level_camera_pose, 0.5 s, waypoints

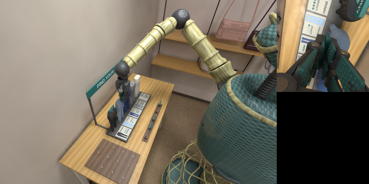R -77 681 694, 0 100 0, -92 0 39, 7. Camera 963, 2 67 74, 100 -4 0
R481670423500600500408500539007

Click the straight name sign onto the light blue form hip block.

R472671430500600500408500539000
